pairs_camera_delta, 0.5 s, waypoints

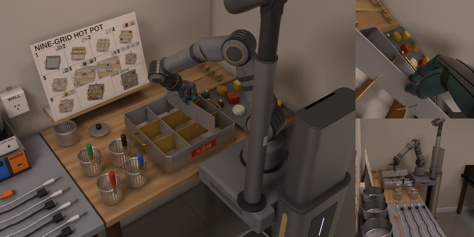R 42 -63 1635, 16 79 59, 81 -45 37, 0, tips 13 33 104, 20 42 106, 5 43 105. Base. Camera 1109, -3 -78 -62

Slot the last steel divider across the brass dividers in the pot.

position x=+2 y=+10 z=+4 rotation rx=+2.5 ry=-0.4 rz=+1.9 thumb thumb_x=+2 thumb_y=+15 thumb_z=-6 index index_x=-2 index_y=-7 index_z=-3 middle middle_x=+0 middle_y=-5 middle_z=-3
